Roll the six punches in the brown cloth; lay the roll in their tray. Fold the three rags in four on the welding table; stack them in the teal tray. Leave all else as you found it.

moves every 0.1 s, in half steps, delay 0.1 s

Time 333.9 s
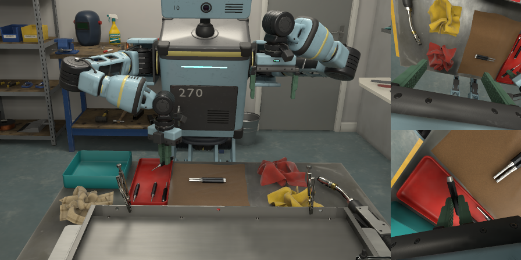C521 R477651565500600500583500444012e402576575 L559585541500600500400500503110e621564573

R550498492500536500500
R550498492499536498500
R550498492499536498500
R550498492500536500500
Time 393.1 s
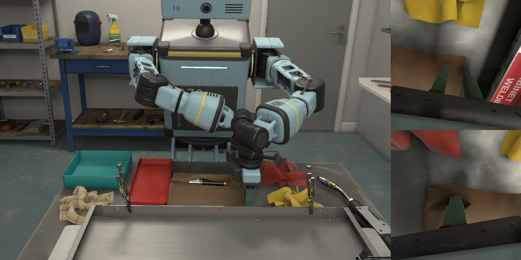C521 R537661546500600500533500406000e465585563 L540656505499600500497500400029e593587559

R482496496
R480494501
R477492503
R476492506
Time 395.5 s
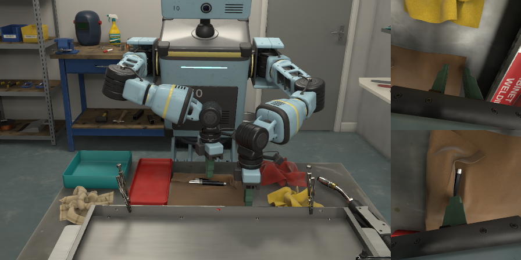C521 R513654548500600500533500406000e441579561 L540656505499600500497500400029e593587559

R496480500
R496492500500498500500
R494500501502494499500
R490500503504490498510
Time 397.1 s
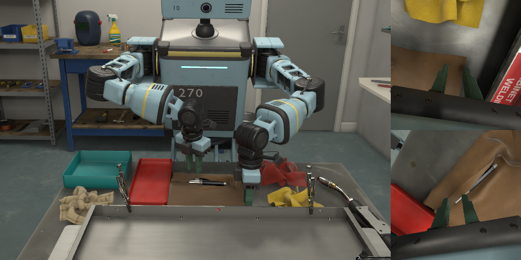C521 R500651552506598518581505442025e426580564 L540656505499600501497500400029e593587559

R477502507508466494500
R478502509508466494504
R478500509509468495500
R478500509509470495503
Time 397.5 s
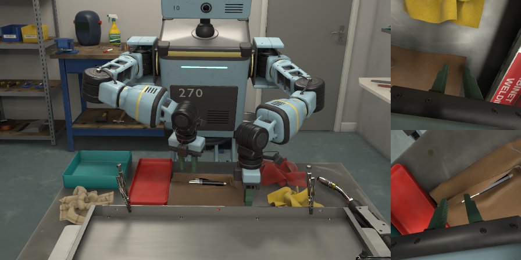C521 R495651554505597525594504465033e422583565 L540656505499600501497500400029e593587559

R480502506509472495500
R483502506507474496503
R483502506505476497500
R485500506504480495500
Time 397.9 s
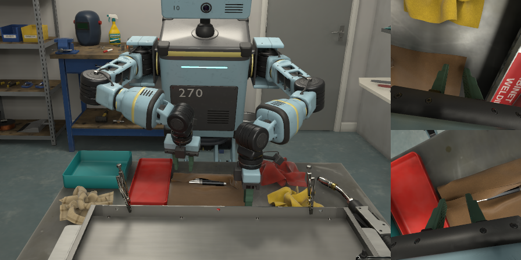C521 R491651556503595532599502485039e420584566 L540656505499600501497500400029e593587559

R488500504505484497500
R492500502504488498500
hold
R498500501500498500500
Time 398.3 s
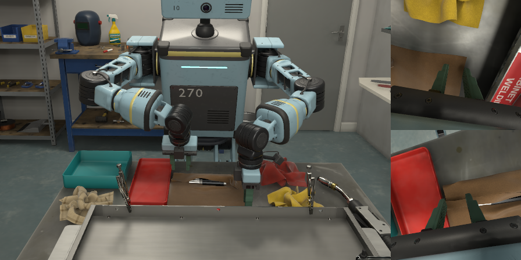C521 R489652557501594534600500496039e419585566 L540656505499600501497500400029e593587559

hold
hold
R500502500 L499496507500506500500
R500504500500500500497 L499492516500512500500
R500504500500500500497 L500488522500516500500
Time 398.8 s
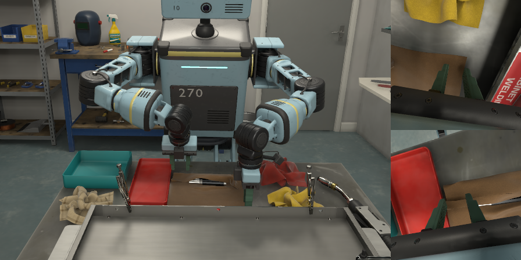C521 R489652557501594534600500497039e419585566 L540656506499600501495501400029e593587560

R499504498 L500486527500520500500
R501506497 L499486532500524500500
R501506497 L498488535500526500500
R500506500 L497492533500526500500
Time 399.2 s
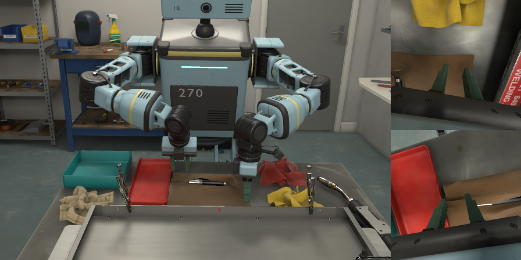C521 R489653556501594534600500496036e419586566 L540653511500600500481500402029e598585561

R500506500 L498494530500526500500
L496498531500528500500
R499504498 L496498531500530500503
R499504498 L495500534502532499500
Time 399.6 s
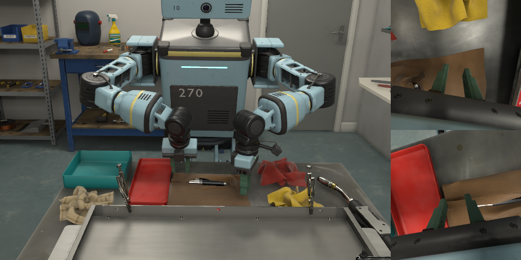C521 R489654556501594534600500497036e420586566 L539652518500600500461499408029e602584562

R500504500 L493500535502534499500e508492503
R500504500e502494499 L492500536500538500500e511492503
R500504500 L492500536500538500500e512494505
L492502536503538501500
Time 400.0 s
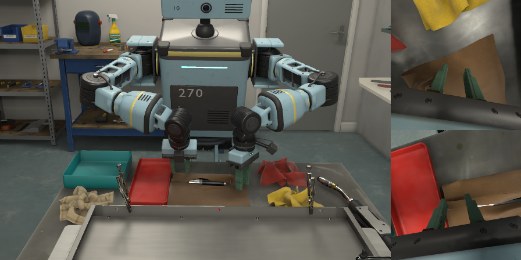C521 R489655556501594534600500497036e420586566 L537652527500600499436499423032e605582563

R500504500 L492502536503536501503
R499506498 L492502533500534500500
R499504498 L493500531500532500500
R500504500 L493500526500530500500
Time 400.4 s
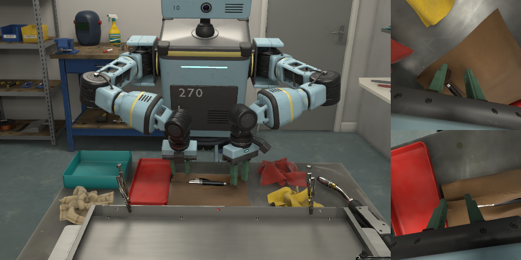C521 R489656556501594534600500496036e420586566 L536652534499600500420499441035e606582564

R500504500 L494502523500524500500
R500506500 L494502519500518500500
R500506500 L496502513502514499500
R500506500 L496502509
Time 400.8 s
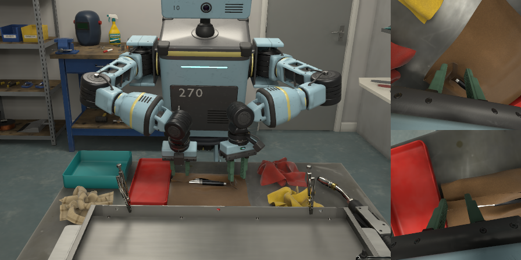C521 R489656556501594534600500496036e420587566 L535652539499600500410499457035e607582564

R500508500 L497504506500502500500
R500510500 L497508504
R500512500 L499510503
R500512500 L499510503
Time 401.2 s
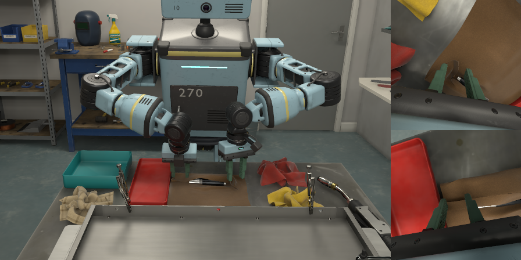C521 R489658556501594534600500496036e420588566 L534654540500600500409500460035e607583564

R501512502 L498510501
R500510500 L500510500
R500508500500500500497 L500506500
L500504500
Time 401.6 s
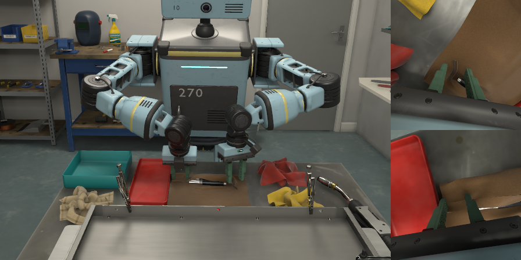C521 R489661556501594534600500496036e421589566 L534656541500600500409500460035e606584564

hold
L500500500
hold
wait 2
R500502500 L500508500
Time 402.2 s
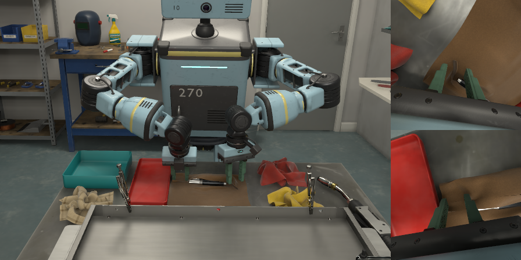C521 R489661556501594534600500496033e421589566 L534656541500600500409500459035e606584564

L500516500
L499524503
R500502500 L499526503
L498524501
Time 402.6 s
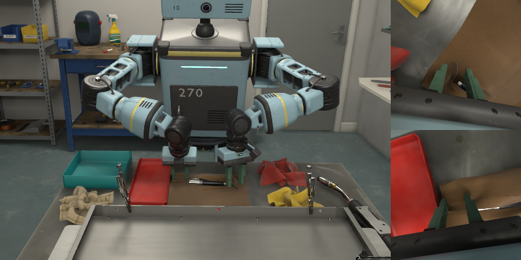C521 R489661556501594534600500496033e421589566 L534660541499600500409500460035e606586564

L500518500
hold
hold
L500500500
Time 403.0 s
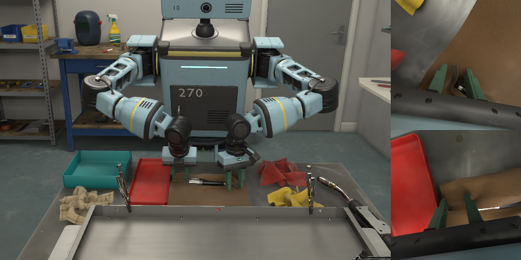C521 R489661556501594534600500496033e421589566 L534663541500600500409500459035e605588564

hold
R500502500500500500497 L500500500500500500494
hold
hold
hold
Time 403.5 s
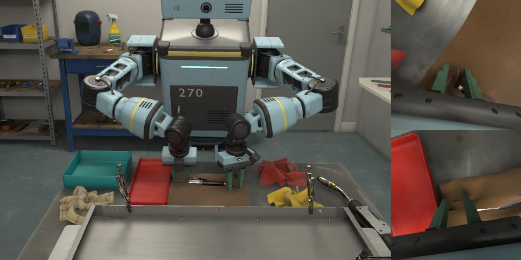C521 R489661556501594534600500496030e421589566 L534663541500600500409500459029e606588564

hold
hold
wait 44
R500502500500500500495 L500500500500500500495
hold
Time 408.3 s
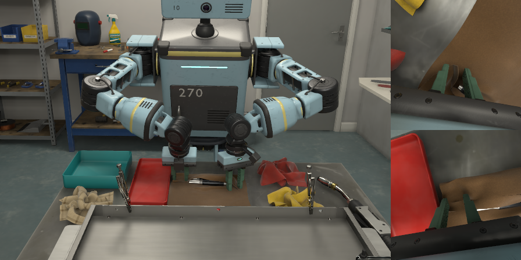C521 R489661556501594534600500496030e421589566 L534663541500600500409500459029e606588564

hold
hold
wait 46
R500500500500500500495 L500500500500500500495
hold
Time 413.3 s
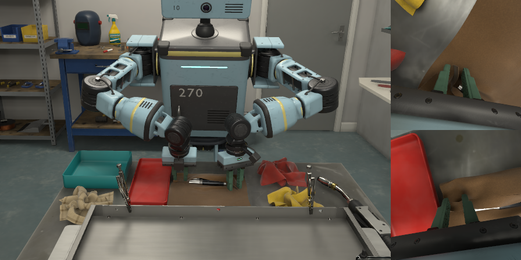C521 R489661556501594534600500496025e421589566 L534663541500600500409500459022e606588564

hold
hold
hold
hold
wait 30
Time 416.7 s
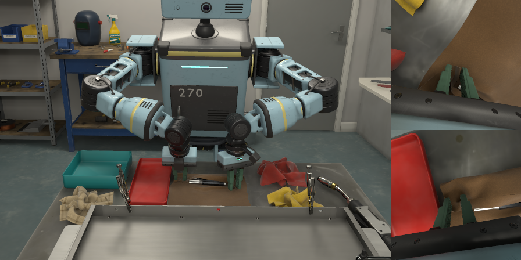C521 R489661556501594534600500496020e421589566 L534663541500600500409500459019e606588564

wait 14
R500502500500500500495 L500500500500500500495
hold
hold
hold
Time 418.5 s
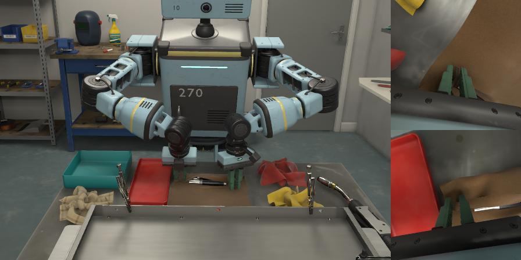C521 R489661556501594534600500496015e421590566 L534663541500600500409500459014e606588564

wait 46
R500500500500500500495 L500500500500500500496
hold
L500500500500500500497
hold
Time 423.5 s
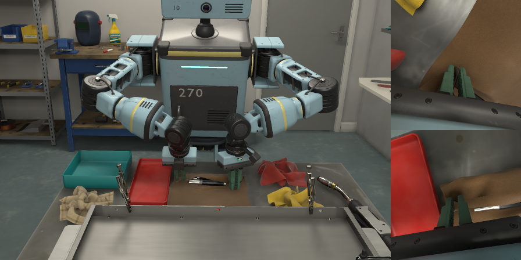C521 R489661556501594534600500496010e421589566 L534663541500600500409500459005e606588564

L500500500500500500505
hold
R500502500500500500497 L500500500500500500497
hold
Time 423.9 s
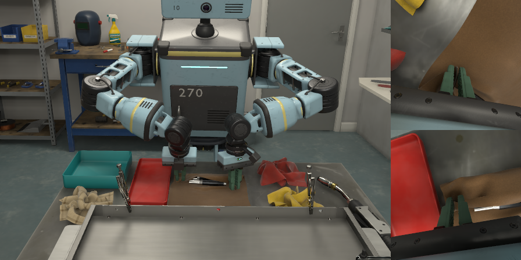C521 R489661556501594534600500496010e421589566 L534663541500600500409500459010e606588564

hold
hold
L499502498500500500495
hold
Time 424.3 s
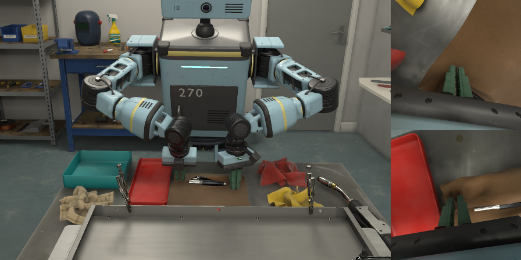C521 R489661556501594534600500496008e421590566 L534663541500600500409500459002e606588564

L500500500
hold
hold
hold
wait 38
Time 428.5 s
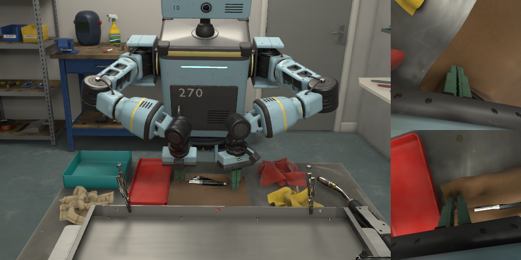C521 R489661556501594534600500496008e421590566 L534663541500600500409499459002e606588564

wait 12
R500496500502500499500 L501496502500498500500
R500490500504500500500 L503490505500494500500
R501486497507500501500 L505486506500490500500
R501484497507500501500 L506484508500488500500
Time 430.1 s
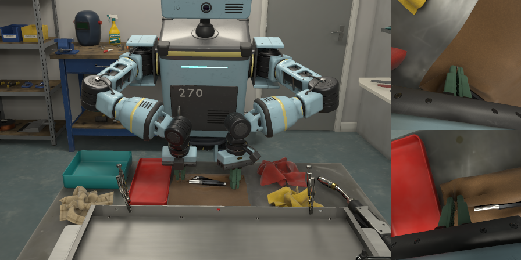C521 R489660556501593536600500496008e421589566 L534662542500600500409499458002e606588564

R501486497509500500500 L506486508500488500500
R501488497509500500500 L506488508500488500500
R500492496511500499500 L508490507502486499500e508488503
R499492494512500498500 L510490506502482499500
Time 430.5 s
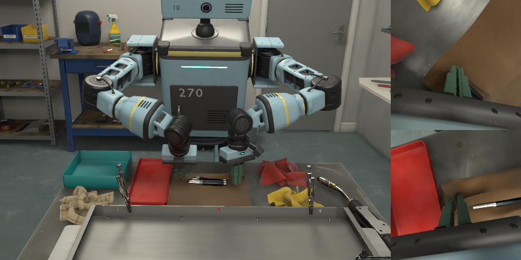C521 R489657556501591542600500496008e422589566 L535659543500600500413499450002e608586565

R497492495513500500500 L509492504500482500500
R497492495513500500500 L510494506500482500500
R499494494513500500500 L509494504500482500500
R499496494512500501500 L509494504500482500500
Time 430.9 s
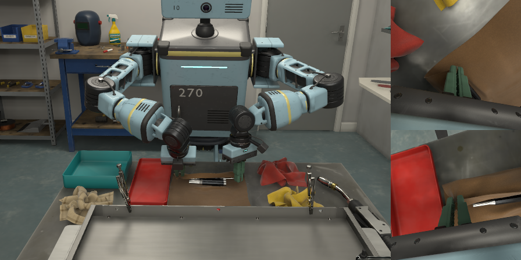C521 R489655554502586550600500496008e424590565 L537657544500600500421500439002e610585565

R499496494509500500500 L506496503500486500500
R498496496507500501500 L505498502500490500500
R499500498
hold
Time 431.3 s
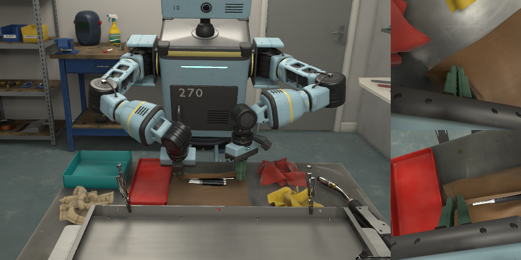C521 R488654553502583556600500496008e426591565 L539656545500600500428500431002e612584566

hold
hold
R498500496503500501500 L499500498500496500500
R499500494507500501500 L499502494500490500500
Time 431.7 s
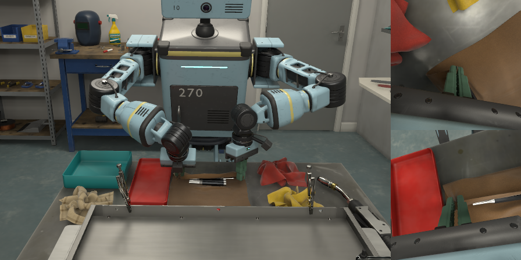C521 R488655553502582557600500496008e427592565 L539656545500600500428500430002e612585566

R500502491512500501500 L500504491500484500500
R499504489513500500500 L501504488500482500500
R499504489513500500500 L501504488500480500500
R497504490513500500500 L499506489500482500500
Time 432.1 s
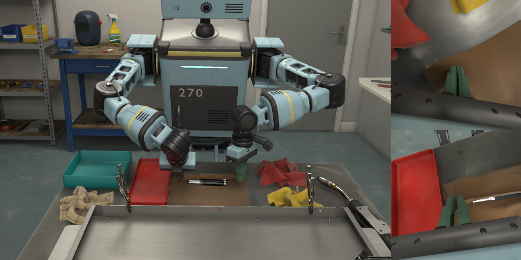C521 R488655551502577564600500496008e430593564 L539657543500600500437500423002e611585566

R498504492512500501500 L499506489500484500500
R499506494509500500500 L500506491503484501500
R500506496507500501500 L499508494509484500500
R497506495507500501500 L500510496512486498500
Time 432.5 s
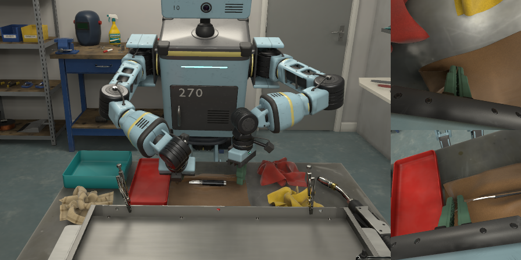C521 R488656549503571570600500496008e435596564 L539658541499600502447502415002e610586566

R499506494506500499500 L500510496517486498500
R499508494506498499500 L498510496519486497500
R500506496505498502500 L498508496519488497500
R498506496504500500500 L499508498517490498500
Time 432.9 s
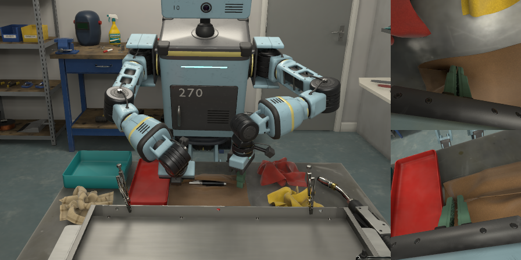C521 R488657548503568573600500497008e439598564 L538660540501599515456514411002e607589564

R499504498 L500506500515492499500
R499504498503500501500 L500504500511496499500
L499502498506498499500
hold
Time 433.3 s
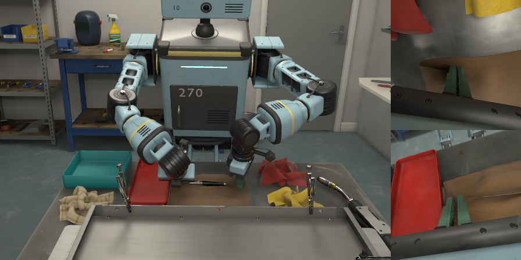C521 R488658547502566575600500496008e441599564 L538661540501597524460523411002e604590563

hold
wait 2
L502502499
R499502498500500500508
hold
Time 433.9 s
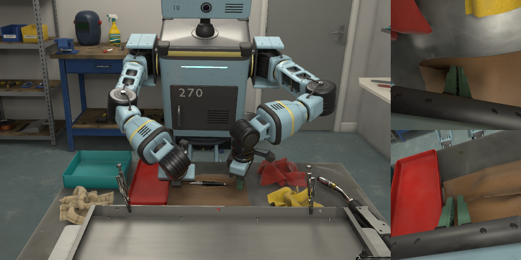C521 R488658548502566575600500496008e442599564 L538661540501597525460523411002e604591563

hold
hold
R503500501500500500508 L499502498
hold
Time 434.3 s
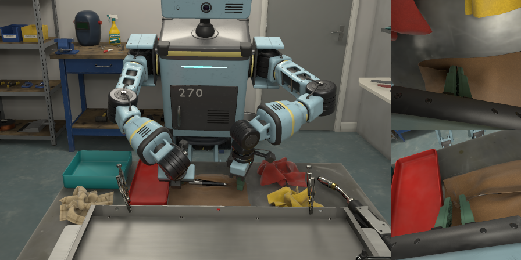C521 R488659547502566575600500496016e442600564 L538662540501597525461523411002e604591563

R502500499500500500503
R501500497 L501500497
R500496496 L501500497500500500510
R501492493 L501500497500500500508
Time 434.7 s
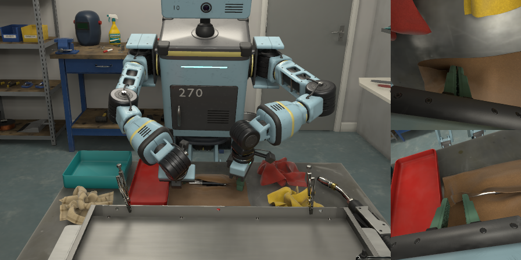C521 R488659547502566575600500496027e442600564 L538662539501597525461523411002e603591563

R501490488497500499500 L499500498500500500509
R500488487 L499500498
R499488485496500500504 L500498496500500500512
R502488481489500501500 L501492493498502501500
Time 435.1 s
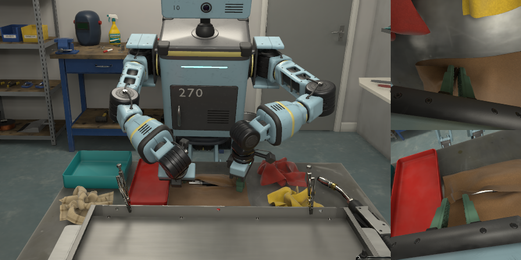C521 R488656545503567574600500496027e443598564 L538662539501597525460523411010e603591563

R500488473480500501504 L501484488496506502513
R498488465470500500500 L502476481495510503500
R499490462464500500500 L501472477495512503500
R500492464464500500500 L501476475493514504500
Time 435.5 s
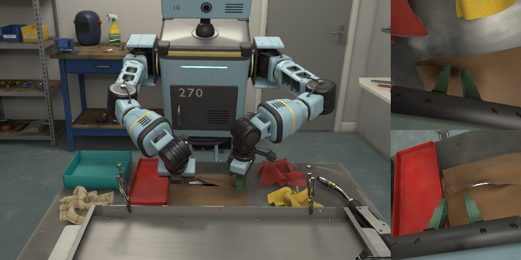C521 R488654539502576565600500496033e441594563 L539659536500597523456521412024e603589563

R500494464466500500500e474466498 L501482472493518504504
R500496464469500500500 L502488470490522503500
R499496462469500500500 L501490468488524504500
R500498464469500500500 L500492466488528504500
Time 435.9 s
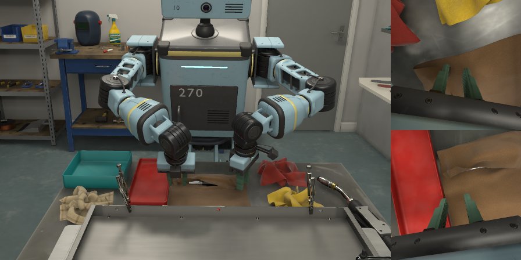C521 R488652532501590543600500496033e436587562 L539655530501599517445514418028e603587562

R498496465469500500500 L500492466488530502504
R499496467470500500500 L499492467488532502500e494486497
R500496469473500500500 L500494469488530502500
R500498473476498501500 L500494470490528503500
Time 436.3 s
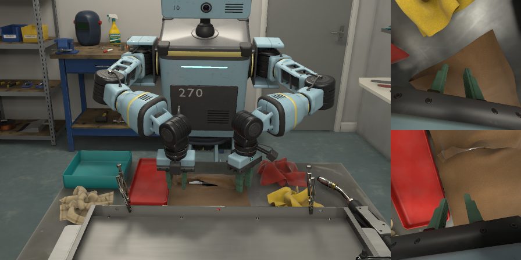C521 R487652524501598521600500496033e431583563 L539653523501600508428506431032e601585562

R500498478480500501500 L501496475492524502500
R501498484486500498500 L499498480492518502500
R500500491491500500500 L499500489496510502503
L500500496498504501500
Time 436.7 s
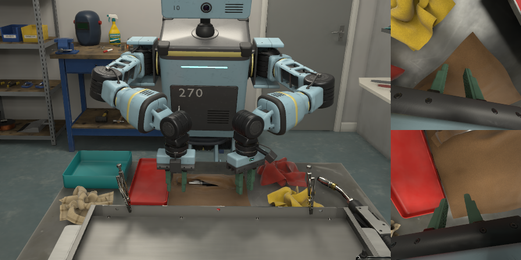C521 R487652519500600506600500496033e429581563 L539652517500600500416500446032e601584562

hold
hold
R500500500
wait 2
R504500525499504498495
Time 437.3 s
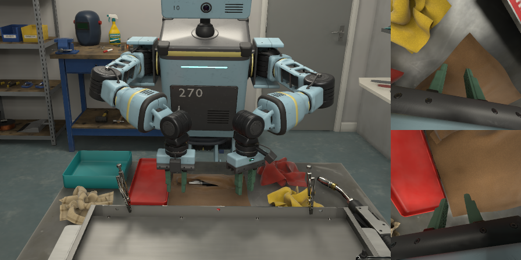C521 R487652519500600505600500496033e429581563 L538652517499600500416500446035e601584562

R509500552497510499485
R514500574496514500500
R515500585496514500492e474484507
R516500591497516499500e479484507
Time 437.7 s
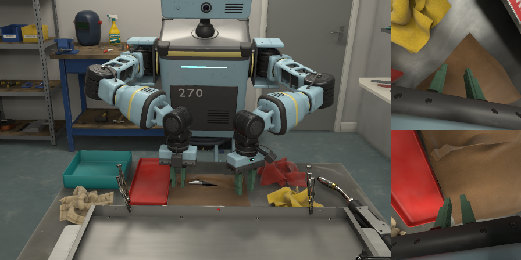C521 R489652528500600503600500490018e425579564 L538652517499600500416500446035e601584562

R515502589498516501497
R512502579498514501500
R511504564500510500500
R506506542500506500500
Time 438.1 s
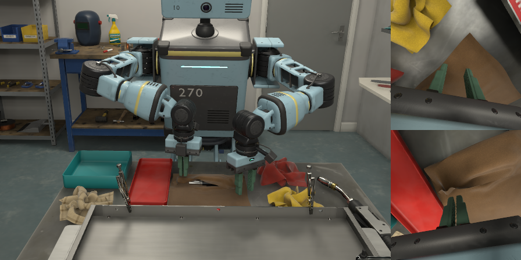C521 R492652547500600500598500479005e421577566 L539652517499600500416500446035e601584562

R504512525
R504524516
R502532512
R502530508
